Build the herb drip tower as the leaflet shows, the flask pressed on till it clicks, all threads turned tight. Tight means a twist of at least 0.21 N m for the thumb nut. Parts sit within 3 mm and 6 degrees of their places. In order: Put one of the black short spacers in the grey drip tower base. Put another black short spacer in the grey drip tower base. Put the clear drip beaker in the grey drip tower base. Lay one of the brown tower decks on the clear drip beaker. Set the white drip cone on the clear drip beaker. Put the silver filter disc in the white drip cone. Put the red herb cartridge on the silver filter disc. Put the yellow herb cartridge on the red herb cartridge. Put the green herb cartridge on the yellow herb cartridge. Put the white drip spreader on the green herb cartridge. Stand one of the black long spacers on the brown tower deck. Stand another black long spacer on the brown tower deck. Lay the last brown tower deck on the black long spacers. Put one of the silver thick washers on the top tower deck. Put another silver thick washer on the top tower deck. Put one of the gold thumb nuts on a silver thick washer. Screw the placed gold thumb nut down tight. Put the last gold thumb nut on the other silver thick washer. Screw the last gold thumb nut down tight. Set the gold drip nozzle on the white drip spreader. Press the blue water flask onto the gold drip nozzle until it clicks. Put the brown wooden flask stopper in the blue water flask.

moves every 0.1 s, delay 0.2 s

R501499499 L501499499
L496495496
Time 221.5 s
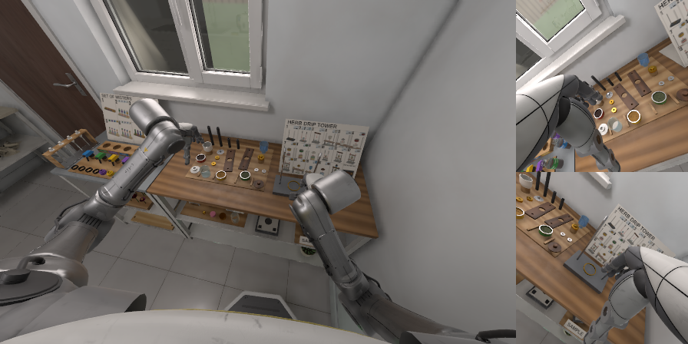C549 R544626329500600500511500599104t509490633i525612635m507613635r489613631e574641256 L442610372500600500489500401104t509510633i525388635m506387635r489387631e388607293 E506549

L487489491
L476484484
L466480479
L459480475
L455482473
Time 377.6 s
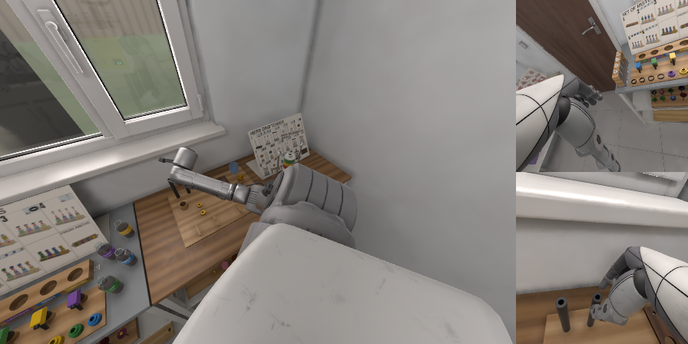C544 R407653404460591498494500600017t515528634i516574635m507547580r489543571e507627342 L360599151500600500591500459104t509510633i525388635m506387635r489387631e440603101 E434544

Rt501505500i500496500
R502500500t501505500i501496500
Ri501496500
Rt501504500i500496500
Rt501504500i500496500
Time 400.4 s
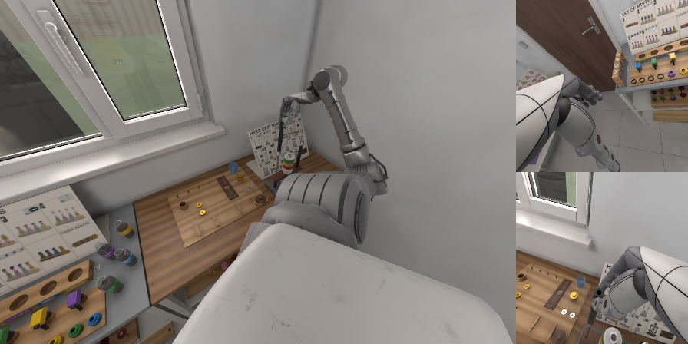C544 R529588411466591478446500584003t516537634i517564635m507549568r489546560e587598339 L360599151500600500591500459104t509510633i525388635m506387635r489387631e439603101 E434544

Rt501519493
Rt501519493
Rt501519493
R500501499t501519493
R500509499t501519493
R501520499t501519493
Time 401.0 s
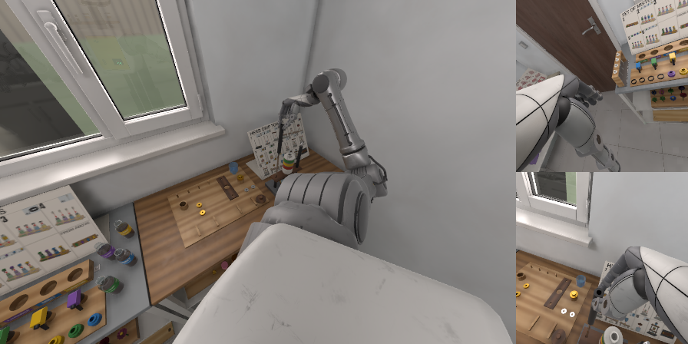C544 R529589411466591478445500584003t516537634i517564635m507549568r489546560e587598338 L360599151500600500591500459104t509510633i525388635m506387635r489387631e438603101 E434544

R501531499t501519493
R501538499t501518494i503483494
R501546499t501518494
R501548500t501519493
R500544500t502519493
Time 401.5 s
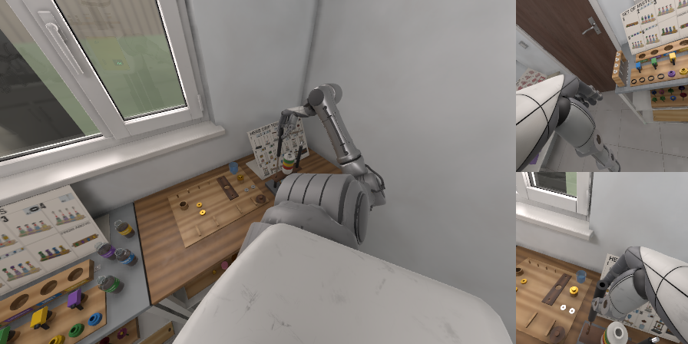C544 R529607411466591478445500584003t516537634i517565635m507549568r489546560e586606332 L360599151500600500591500459104t509510633i525388635m506387635r489387631e439603101 E434544

R501541499t502519493
R501538499500500500500t502518493
R501534499t502518493e491516489
R501526499t502518493i503482493
R501518499t502518493
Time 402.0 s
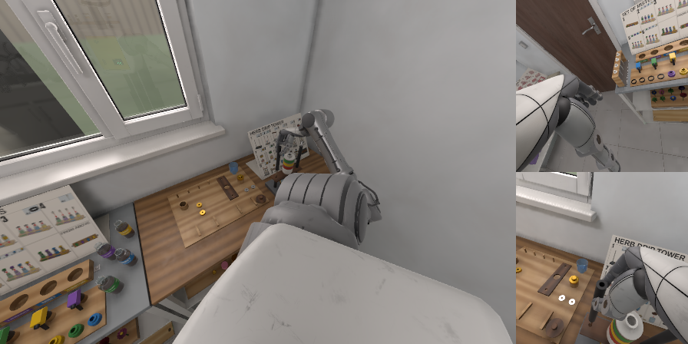C544 R529626411466591478445500584003t516538634i517565635m507549568r489546560e582616325 L360599151500600500591500459104t509510633i525388635m506387635r489387631e439603101 E434544

R501508500t502518493
Rt501518494
R501499499t501518494
Rt501519494
Rt501514495i501487495
Rt500505499i500495499
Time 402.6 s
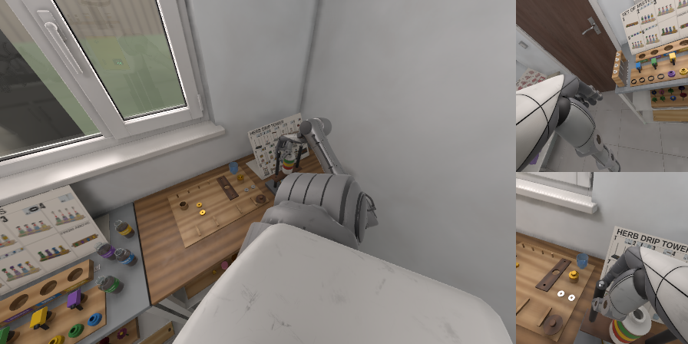C544 R529631411466591478445500584003t516538634i518565635m507549568r489546560e581618323 L360599151500600500591500459104t509510633i525388635m506387635r489387631e439603101 E434544

Rt500499500i501500500
Ri501500500
R501499500t500499500i500500499
Ri500500499
Rt500497500i500503500
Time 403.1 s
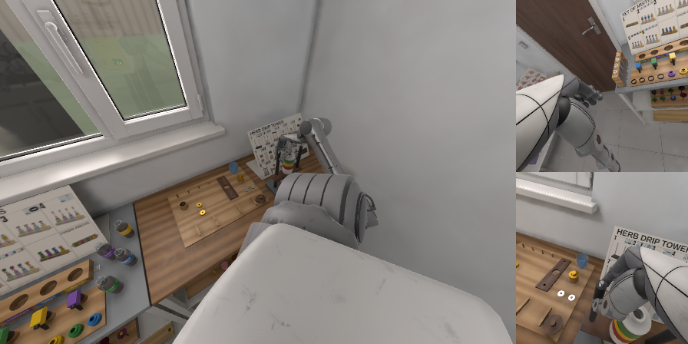C544 R529631411466591478445500584006t516536634i518567635m507549568r489546560e581618323 L360599151500600500591500459104t509510633i525388635m506387635r489387631e439603101 E434544

Rt499492499i500507500m500499503r500499503
Rt499492500i499508501m500499504r500499506
Ri499504500m500498508r500499506
Ri499501500m500499508r500499506
R501499499m500500506r500499505
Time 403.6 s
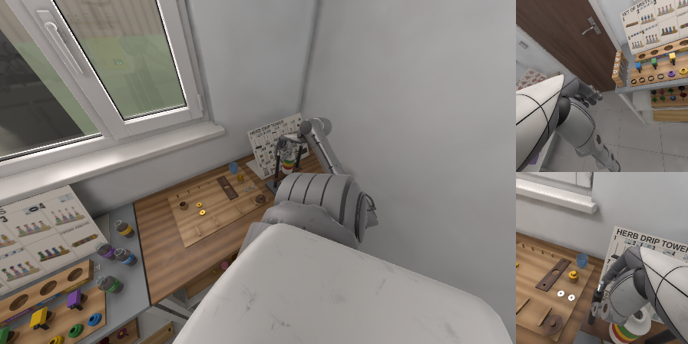C544 R529631411466591478445500584017t515528634i517574635m507548572r489545565e581618323 L360599151500600500591500459104t509510633i525388635m506387635r489387631e438603101 E434544

Rr500499504
Rm500500502r500499502
R501498500
R501491500
R501482499
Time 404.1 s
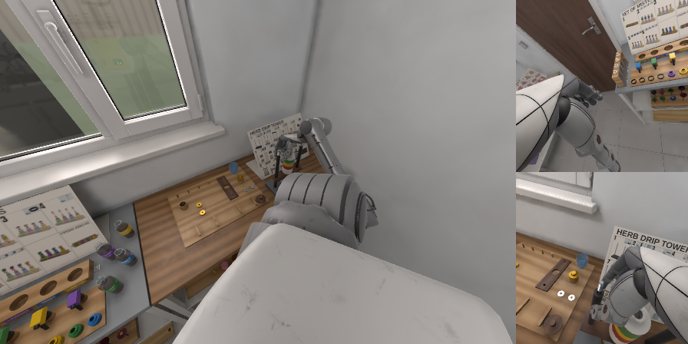C544 R529630411466591478445500584018t515527634i516574635m507546580r489543571e581618323 L360599151500600500591500459104t509510633i525388635m506387635r489387631e438603101 E434544

R501474499
R501470499
R500474499
R500480499
R501489500
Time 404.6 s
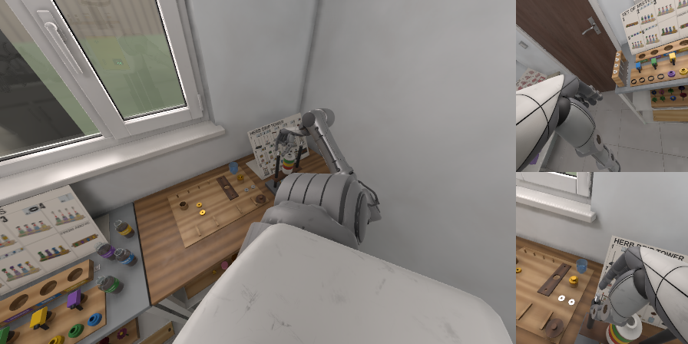C544 R529619411466591478445500584018t515527634i516574635m507546580r489543571e584613327 L360599151500600500591500459104t509510633i525388635m506387635r489387631e438603101 E434544

hold
hold
hold
Rt500499501i500502501
Rt498492502i499511502
Rt496479502i499524502
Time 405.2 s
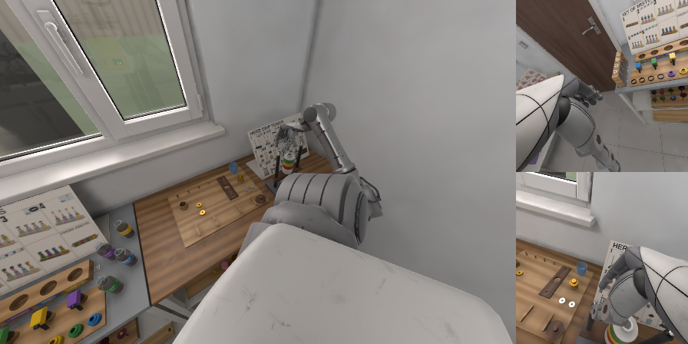C544 R529616411466591478445500584018t515526634i516575636m507546580r489543571e584612328 L360599151500600500591500459104t509510633i525388635m506387635r489387631e438603101 E434544

Rt495471499i500527499
Rt496473496i501524496
Rt498484497
hold
hold
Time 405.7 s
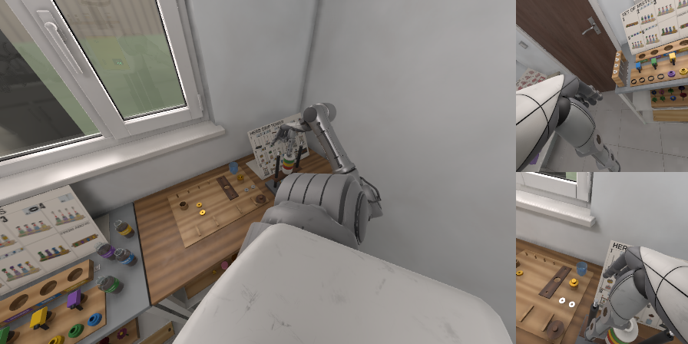C544 R529616411466591478445500584071t509490633i516609635m507547580r489543571e584612328 L360599151500600500591500459104t509510633i525388635m506387635r489387631e438603101 E434544

hold
R494491499500502500500t501505501i500497501
R486484500500504499500t501509501i500493501
R472485502500508498500t502511500i500491500
R461494505499513497500t502510500i500491499e481505515
R458506511499517496500t502509498i500491498e475510515
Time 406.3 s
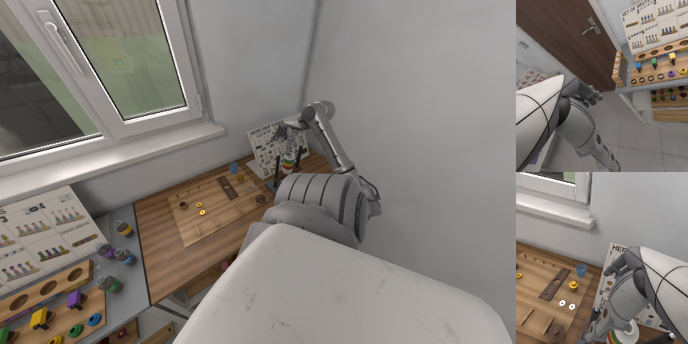C544 R523612411466592480450501587059t510499634i516602636m507547580r489543571e582611331 L360599151500600500591500459104t509510633i525388635m506387635r489387631e438603101 E434544

R462516515499518495500t502510495i500491495e473512514
R467523518499519495500t501505497i500495496
R469525518500519495500t501504496i500496496
R471527518500520495500t500505499i500496500
R471528518500520495500t500501499i500499499
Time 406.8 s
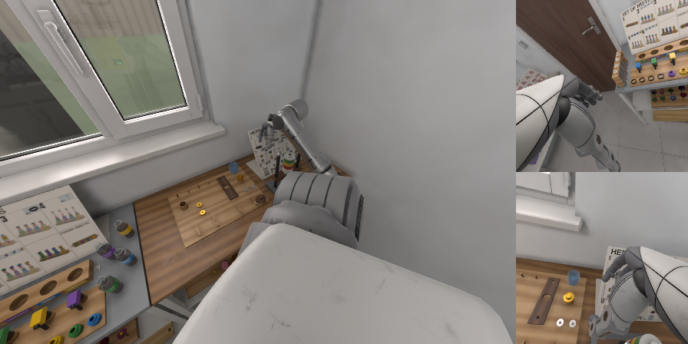C544 R504620419468594488480506598040t513512630i517590630m507547580r489543571e569616338 L360599151500600500591500459104t509510633i525388635m506387635r489387631e439603101 E434544

R472529517499519495500t500503500i500497500
R472530514499519495500t500508499i500492498m500500497r500500498
R473531510499520495500t499500500i500499500m500501500r500500501
R473531506500520495500t500503499i501497499m500500499r500500499
R473531501500519495500t499495499i499506500m500500502r500500501
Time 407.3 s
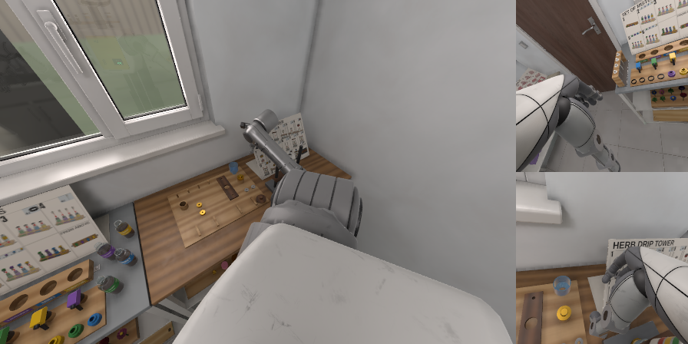C544 R490635428473596496515509598030t514519628i516583629m507547578r489543570e550622343 L360599151500600500591500459104t509510633i525388635m506387635r489387631e439603101 E434544

R472531497499519495500i499505499
R472532492499519495500
R472532489499519495500i500501500
R473532484499519494500
R473532480499519494500
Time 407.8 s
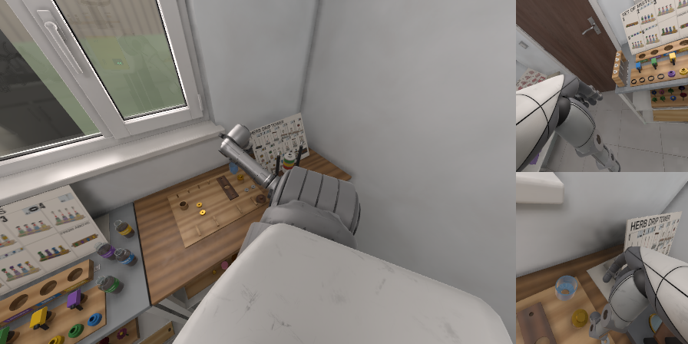C544 R477649427480598501545508589038t513514628i516588629m507547580r489543571e530628341 L360599151500600500591500459104t509510633i525388635m506387635r489387631e439603101 E434544

R474533478499519495500
R475533479499519495500e460504489
R477531481499518495500e462501491
R480528483499517496500e463499493
R486522487499513497500
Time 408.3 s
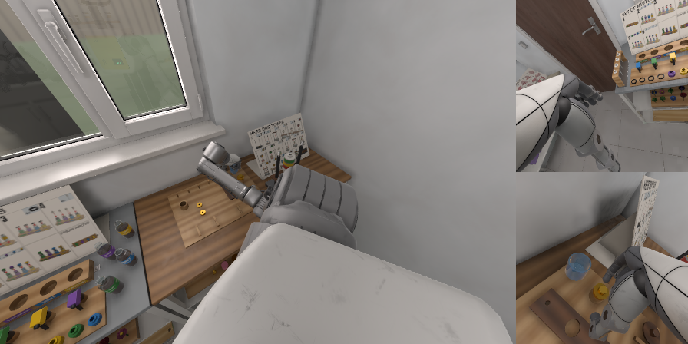C544 R463668417491600505575503566038t513514628i516588629m507547580r489543571e510632336 L360599151500600500591500459104t509510633i525388635m506387635r489387631e439603101 E434544

R492515492499509498500
R497508497499505499500
hold
R501500500500500500500
hold
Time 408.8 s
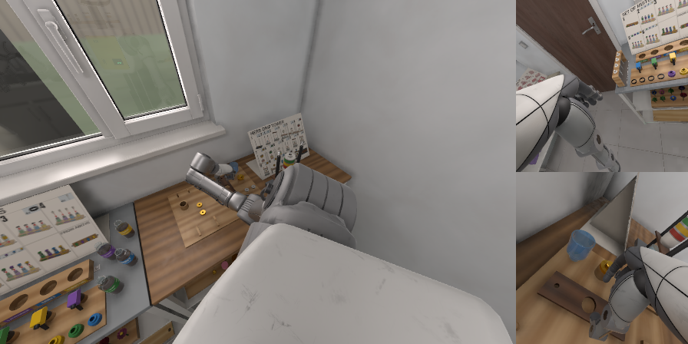C544 R459675413496600504584501555038t513514628i516588629m507547580r489543571e501631334 L360599151500600500591500459104t509510633i525388635m506387635r489387631e440603101 E434544

R501501499
R501507499
R501515499
R501520500
R501521500
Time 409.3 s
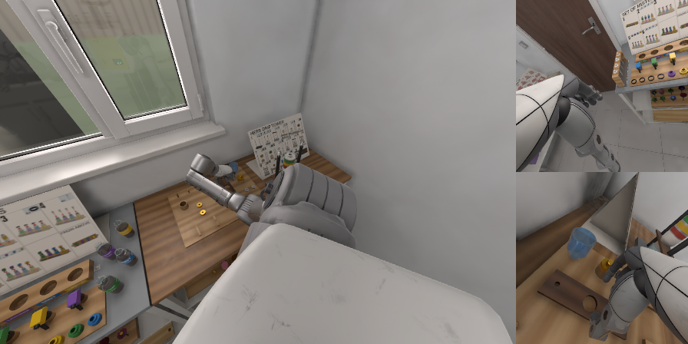C544 R459679413496600504584501555038t513514628i516588629m507547580r489543571e500631333 L360599151500600500591500459104t509510633i525388635m506387635r489387631e439603101 E434544

R501518500
R501514500t500502498i500498498
R501509500t501505495i500495495
R501505500i500495495
R501502500i501496497
